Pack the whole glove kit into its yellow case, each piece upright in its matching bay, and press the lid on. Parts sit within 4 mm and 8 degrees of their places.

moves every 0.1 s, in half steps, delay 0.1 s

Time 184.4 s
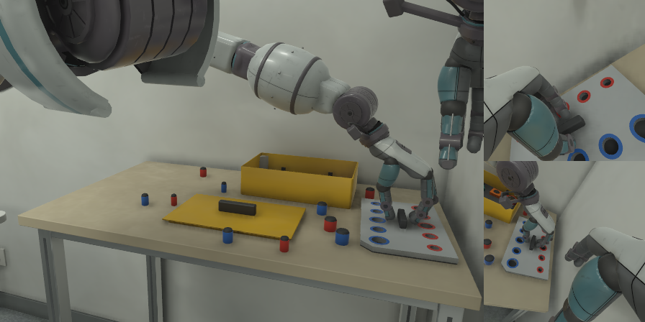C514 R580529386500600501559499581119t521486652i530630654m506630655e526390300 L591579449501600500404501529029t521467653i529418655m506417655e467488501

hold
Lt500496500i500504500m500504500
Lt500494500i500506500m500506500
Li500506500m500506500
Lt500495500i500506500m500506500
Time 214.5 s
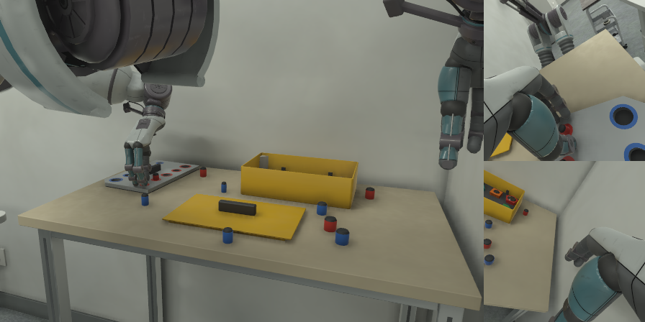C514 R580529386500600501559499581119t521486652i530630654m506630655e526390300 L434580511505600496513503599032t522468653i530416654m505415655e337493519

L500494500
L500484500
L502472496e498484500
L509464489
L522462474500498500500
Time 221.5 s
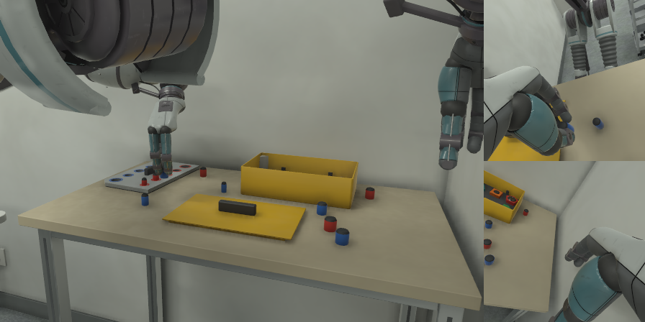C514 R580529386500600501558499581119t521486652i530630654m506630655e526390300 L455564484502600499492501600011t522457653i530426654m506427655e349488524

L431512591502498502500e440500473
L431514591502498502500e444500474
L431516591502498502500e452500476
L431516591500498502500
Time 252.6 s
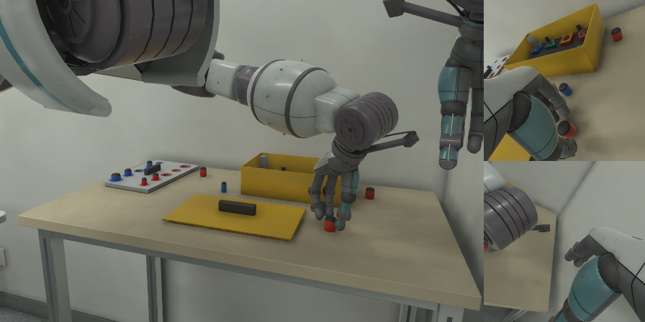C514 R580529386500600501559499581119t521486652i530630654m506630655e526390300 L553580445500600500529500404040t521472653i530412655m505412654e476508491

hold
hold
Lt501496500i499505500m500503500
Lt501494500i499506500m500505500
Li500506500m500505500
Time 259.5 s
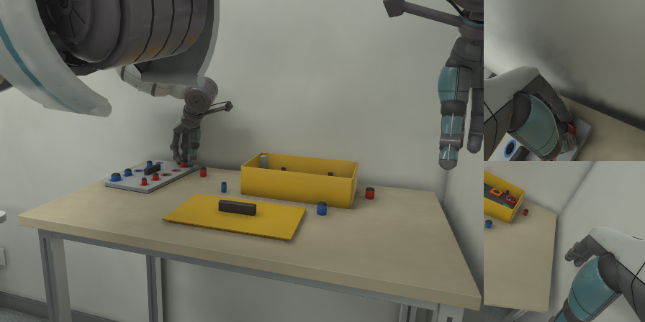C514 R580529386500600501559499581119t521486652i530630654m506630655e526390300 L459579561497600499561501421021t521465653i530425655m505422655e375476529

Lt500506500i500491500
Lt500501500
hold
hold
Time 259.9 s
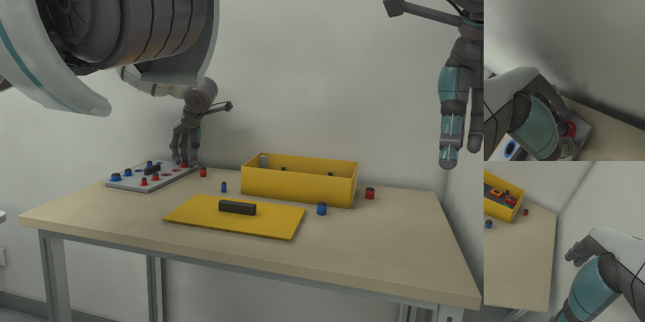C514 R580529386500600501559499581119t521486652i530630654m506630655e526390300 L459579561497600499561501421036t521470653i530415655m505414655e375476529

L500494500
L500484500
L504472494
L513466485500502500500
L528468470500506500500e516478501
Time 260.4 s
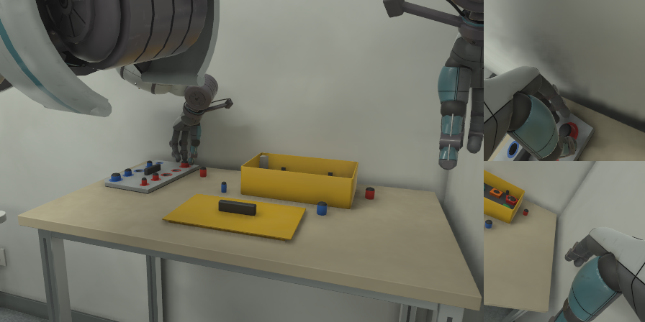C514 R580529386500600501559499581119t521486652i530630654m506630655e526390300 L459577561497600499561501421035t521470653i530415655m505414655e374474529

L546474453500508498500e532480502
L554484442500508498500e540488503
L557490440502508496500e544494503
L548496449500508496500
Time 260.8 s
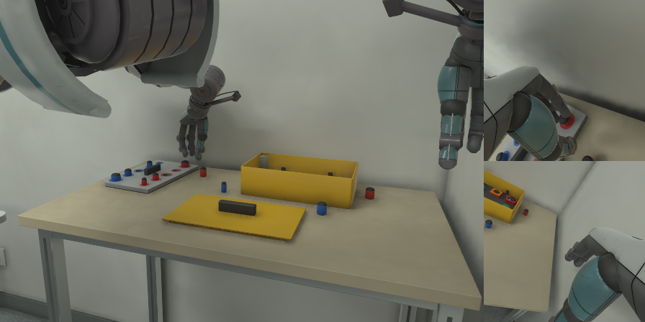C514 R580529386500600501559499581119t521486652i530630654m506630655e526390300 L467571552498600500557501418035t521470653i530415655m505414655e379471529

L535496464500506498500
L520498479
L509500491
hold
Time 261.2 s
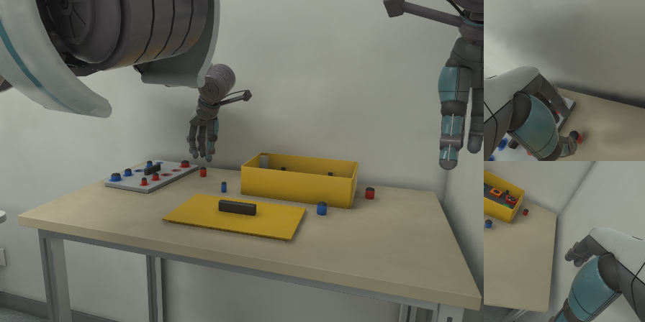C514 R580529386500600501559499581119t521486652i530630654m506630655e526390300 L475570543500600501553501415035t521470653i530415655m505414655e386471529

hold
L498512500t500499500i500501500m501502500
L496526498498502498500
L498538498t500499500e500514502
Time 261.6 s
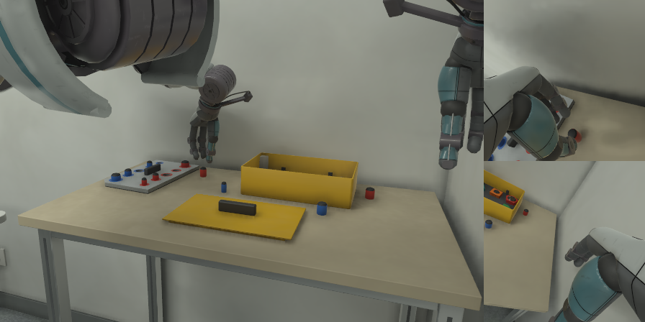C514 R580529386500600501559499581119t521486652i530630654m506630655e526390300 L475571543500600501553501415035t521470653i530415655m505414655e386471529

L500542500
L500538500
L498530500
L500512500
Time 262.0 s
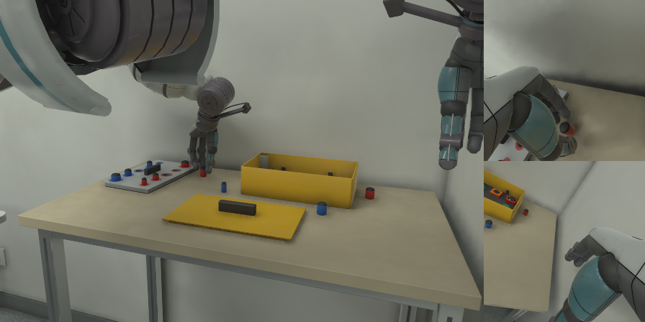C514 R580529386500600501559499581119t521486652i530630654m506630655e526390300 L475580543500600500553500415033t521469653i530415655m506416655e387475530

L500504500
hold
hold
Lt500498500i500503500m500502500
Lt500495500i500506500m500505500
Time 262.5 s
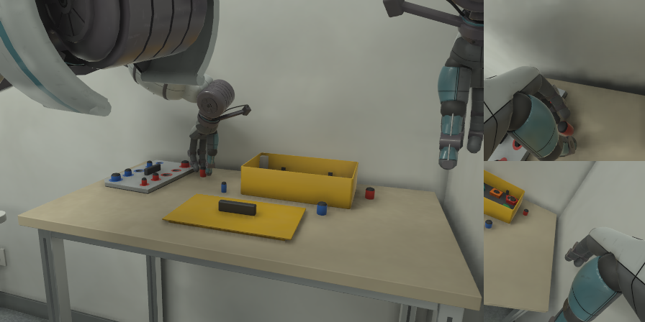C514 R580529386500600501559499581119t521486652i530630654m506630655e526390300 L475581543501600500553500415033t522469653i530416655m506416655e387477530

Li500506500m500505500
Lt500495500i500506500m500505500
Lt500496500i500506500m500505500
Lt500496500i500506500m500505500
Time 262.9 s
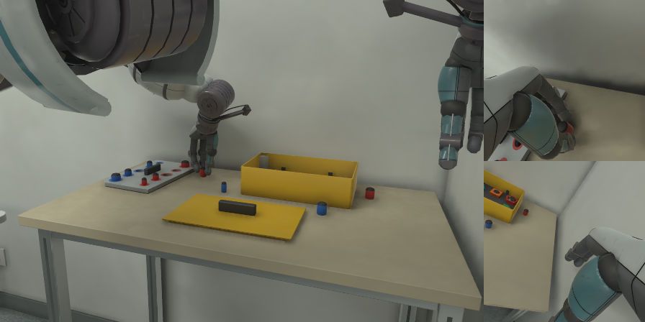C514 R580529386500600501559499581119t521486652i530630654m506630655e526390300 L475581543501600500553500415022t522464653i530422655m506421655e387477530

Lt500496500i500506500m500506500
Lt500496500i500507500m500506500
Lt500499499i500502499m500501499
Lt500494498i499504498m500501499
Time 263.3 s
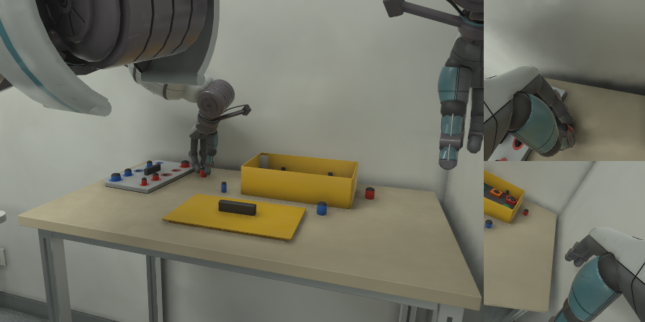C514 R580529386500600501559499581119t521486652i530630654m506630655e526390300 L475581543501600500553500415013t522461654i530429656m506427655e387476530

Lt501488496i499506497m500502498
Lt501485496i499509497m500504498
Lt501488497i500508497
L500490500t500491498i500506498m500503499
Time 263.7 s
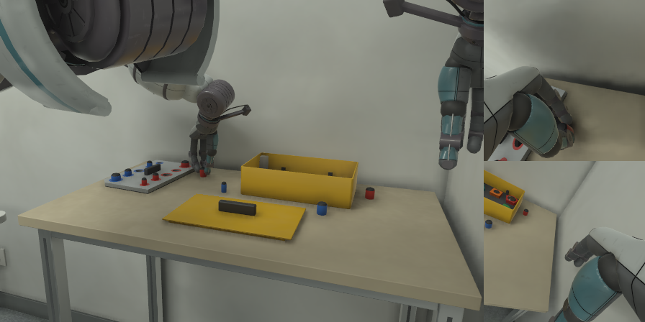C514 R580529386500600501559499581119t521486652i530630654m506630655e526390300 L475581543501600500553500415010t522459653i530429655m506427654e387477530

L498480500
L488470501500498500500
L473466506500496500500m500504498e470478498
Re498500502 L451466512500494500500e448476494
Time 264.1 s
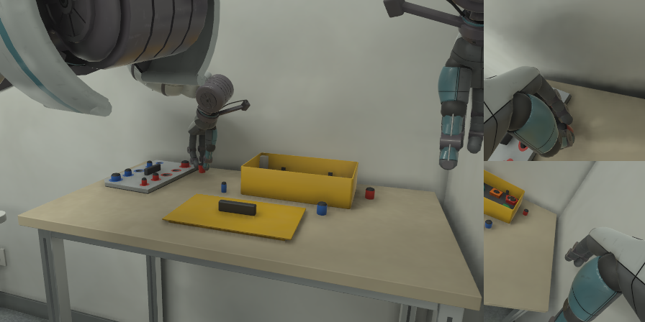C514 R580529386500600501559499581119t521486652i530630654m506630655e526390300 L474577543501600500553500415011t521459653i530430654m506426655e385475530

L431474515500492500500e432484493
L425482516500492500500e426492493
L431496513500492500500e434502491
L449498512500494500500e450502492
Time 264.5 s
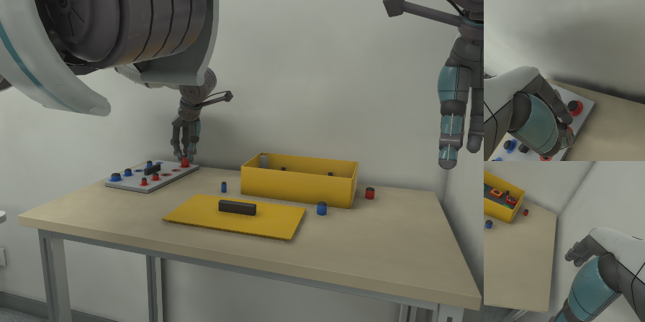C514 R579529386500600501558499581119t521486652i530630654m506630655e526390300 L462572546501600500557500418010t521459653i530430654m505427654e373472528

L465500509500496500500e468502494
L482500503500498502500e484500497
Le494500500
L500500500
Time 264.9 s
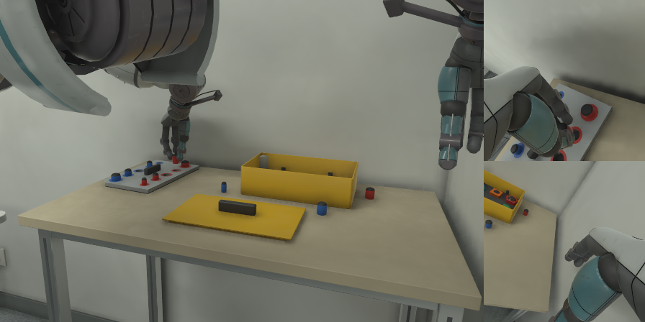C514 R580529386500600501559499581119t521486652i530630654m506630655e527390300 L453571547501600500560500420010t521459653i530430654m505427654e365472527

hold
L500502500
L502510502498498504500
L504520504497498510500
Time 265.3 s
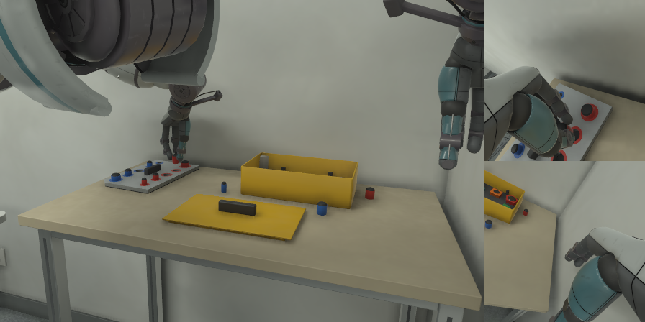C514 R580529386500600501559499581119t521486652i530630654m506630655e526390300 L453572547500600500560500420010t521459653i530430654m505427654e365472527

L504526504
L502528504e518506503
Re498500502 L500528502
L500522500500500500500
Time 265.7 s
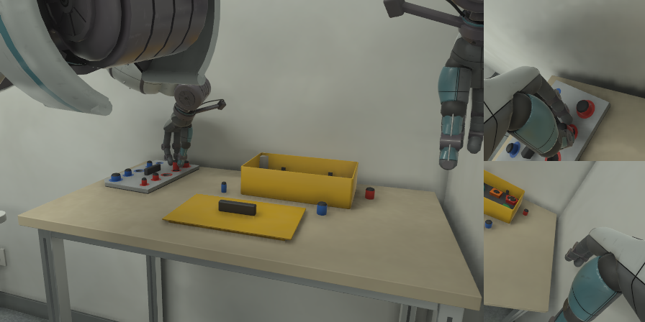C514 R580529386500600501559499581119t521486652i530630654m506630655e527390300 L454577548496600499561502420010t521459653i530430654m505427654e369474528

L498514498
L500502502
hold
hold
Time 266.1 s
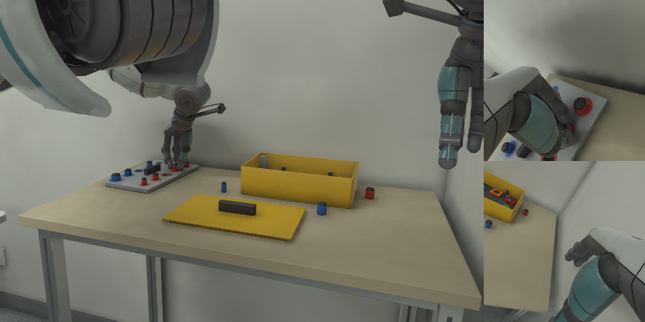C514 R580529386500600501559499581119t521486652i530630654m506630655e526390300 L454580548496600499561502420010t521459653i530430654m505427654e370475528

Lt500494499i500504499m501503499
Lt500498500i500501500m500501500
Lt500500499i500499500m500499500
Lt500500499
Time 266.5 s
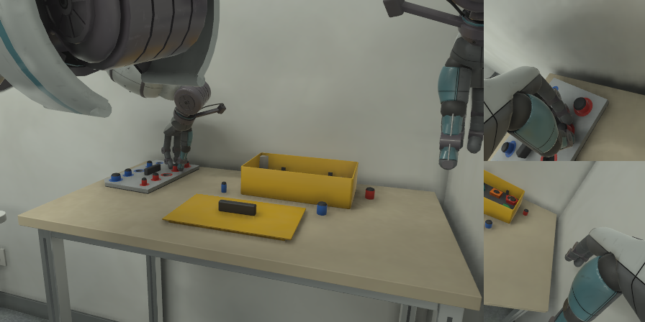C514 R580529386500600501559499581119t521486652i530630654m506630655e526390300 L454580548496600499561502420012t521460653i530429655m505426655e370475528

Lt500501500i500499500m500499500
Lt500501500i500499500m500499500
Lt500503500i500497500m500497500
Lt500506500i500491499m500492499
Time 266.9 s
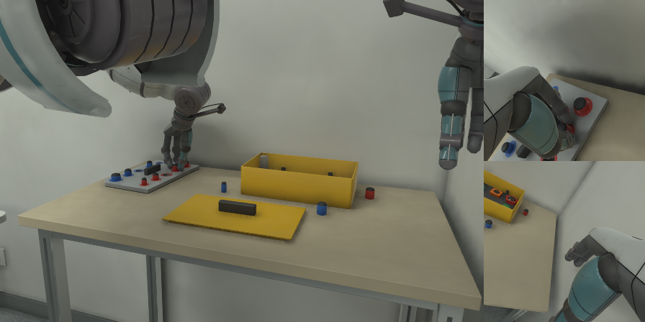C514 R580529386500600501559499581119t521486652i530630654m506630655e526390300 L454579548496600499561502420015t521461653i530428655m505424655e370475528

Li500490500m500493500
Lm500496500
L500498500t500501500
L500490500
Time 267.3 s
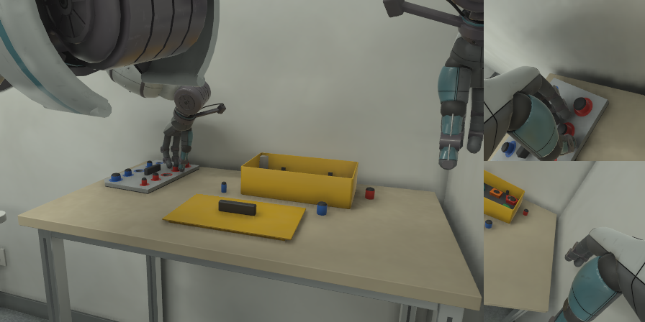C514 R580529386500600501559499581119t521486652i530630654m506630655e526390300 L454579548496600499561502420028t521467653i530418654m505417654e370475528

L502478498
L509468491
L517464481500502500500e510478501
L535470462e528480502
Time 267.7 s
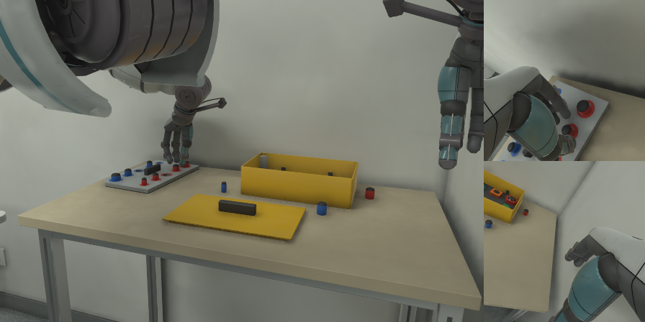C514 R580529386500600501559499581119t521486652i530630654m506630655e526390300 L455574547496600499561501420029t521467653i530418655m505417654e369474528

L550478446500504498500e548488506
L565486431500504498500e566492507
L572490423500504498500e578496506
L576494417500506498500e584498504
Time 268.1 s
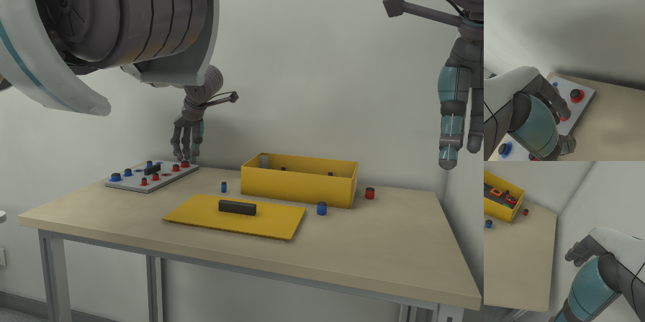C514 R580529386500600501559499581119t521486652i530630654m506630655e526390300 L466570535498600499558501419029t521467653i530418655m505417654e378471529

L576496419500506498500e588504501
L576498419500504498500e594506497
L574502421500504498500e591508495
L565502431500504498500e581508492
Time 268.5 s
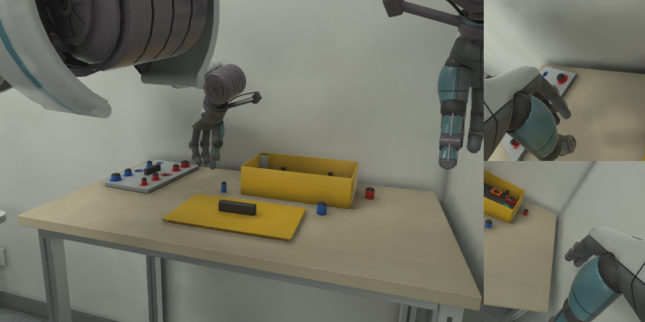C514 R580529386500600501559499581119t521486652i530630654m506630655e526390300 L480569520499600500556501417029t521467653i530418655m505417654e397471529

L554502444500504498500e567506491
L539504457e551502492
L526502472498502498500e531504494
L513498487
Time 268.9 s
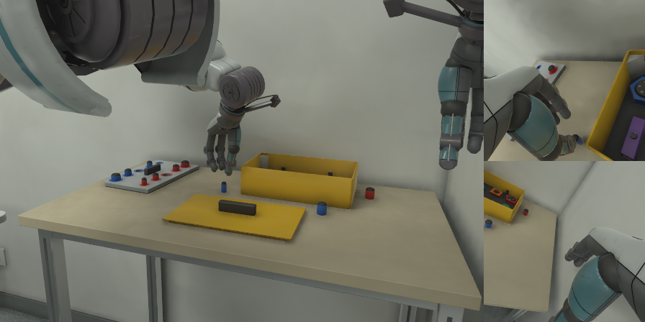C514 R580529386500600501559499581119t521486652i530630654m506630655e526390300 L492570508500600501554501416029t521467653i530418655m505417654e412472527

L502502496
hold
hold
L498512500t500499500i499502500m501502500
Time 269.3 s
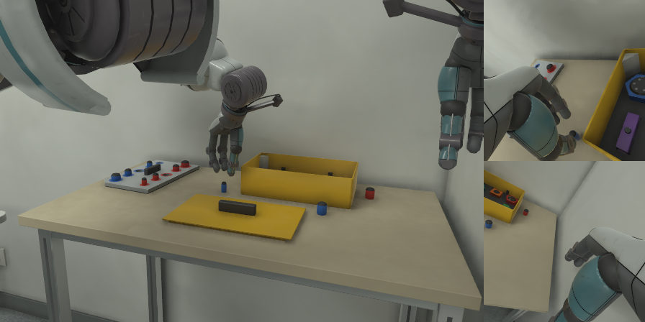C514 R580529386500600501559499581119t521486652i530630654m506630655e527390300 L493570506501600500553500415029t521467653i530418655m505417654e414473527

L498524498t501497500m501501500
L498538500t501494499i500504499m500502499
L500542500t501500500i500501500m499500500
L500538500t500501500i500499500m500500501
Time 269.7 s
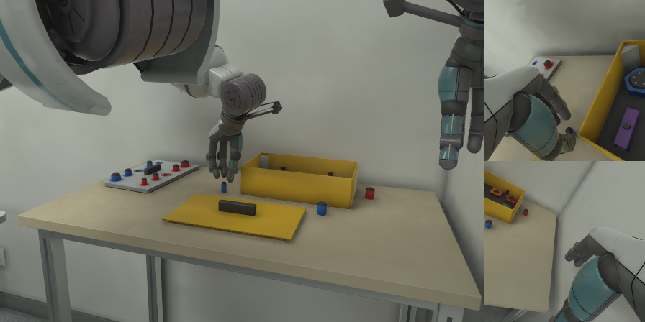C514 R580529386500600501559499581119t521486652i530630654m506630655e527390300 L493574506501600500553500415024t521464653i530420654m506419654e414476527

L500526500m500500501e508512499
L500514500e506502498
L500504500502500500500
hold
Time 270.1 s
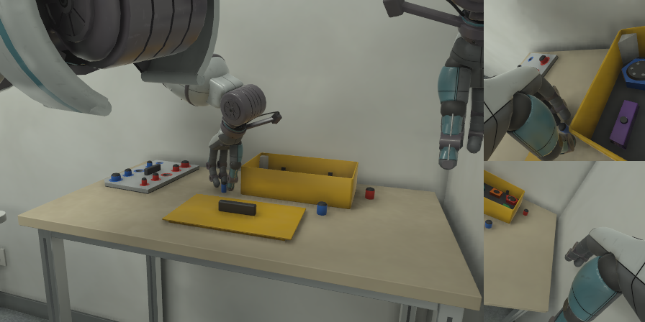C514 R580529386500600501559499581119t521486652i530630654m506630655e526390300 L493581506501600500553500415026t522465653i530419654m506419655e416479527

hold
Lt500498500i500503500m500504499
Lt500496500i500504500m500506499
Li500504500
Lt500497500i500505500m500505500
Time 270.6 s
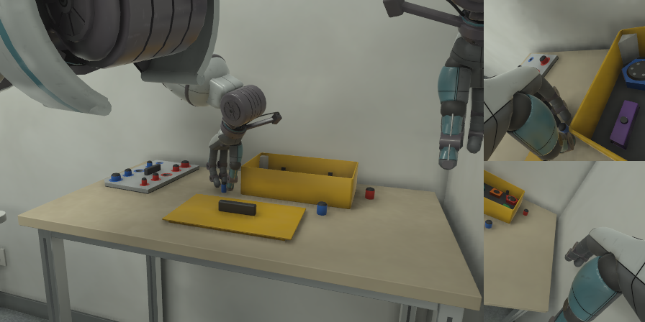C514 R580529386500600501559499581119t521486652i530630654m506630655e527390300 L493581506500600501553500415021t522463653i530421654m506422654e416479527

Lt500497500i500505500m500504500
Li500505500m500504500
Lt499497500i500505500m500504500
Lt499497500i500505500m500504500
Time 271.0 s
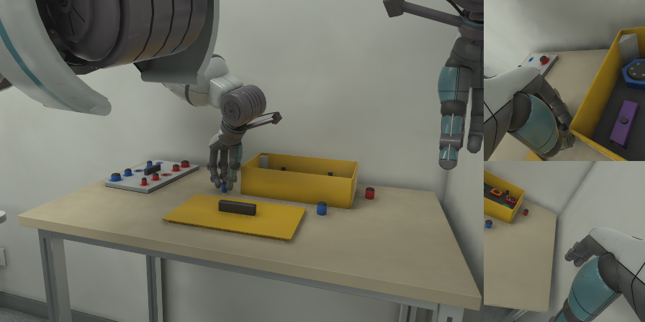C514 R580529386500600501559499581119t521486652i530630654m506630655e527390300 L493581506500600501553500415011t522459653i530428655m506429654e416479527

Lt500497500i500505500m500504500
Lt500502500i500506500m501500500
Lt500498499i500502499m500500499
Lt501493498i500503498m500501499
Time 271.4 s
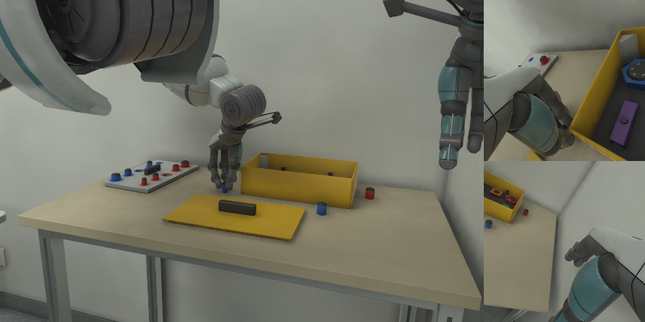C514 R580529386500600501559499581119t521486652i530630654m506630655e527390300 L493580506500600501553501415007t521459653i530433655m506431654e416479527

Li500501498
hold
L498494500i500502499m500502499
L496484500t500496499
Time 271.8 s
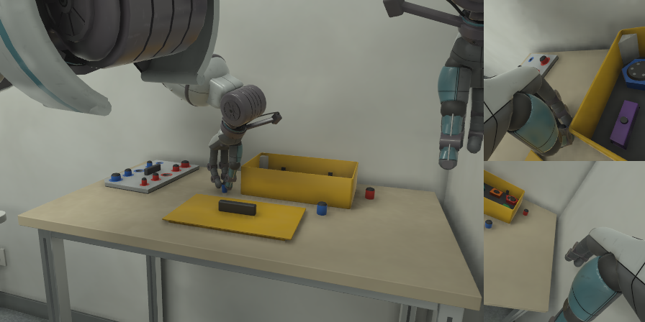C514 R580529386500600501559499581119t521486652i530630654m506630655e527390300 L493581506500600501553500415005t522456652i530432654m506430654e416479527

L492472497
L488462497
L481464507
L472474528e460478505
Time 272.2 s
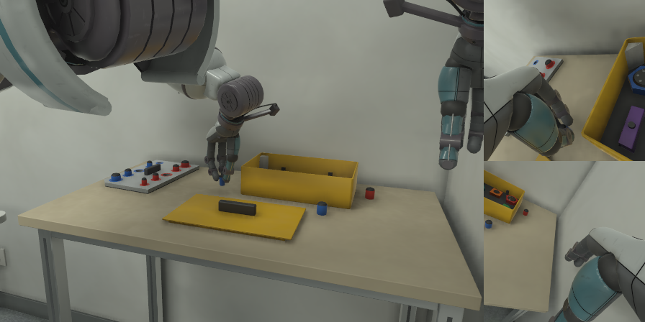C514 R580529386500600501559499581119t521486652i530630654m506630655e527390300 L491574506500600501553501415005t522456652i530432654m505431654e414476527

Re496500504 L456484549500498500500e439480508
L445486566e417482510
L434486577498496500500e407486507
L430482583e402482503
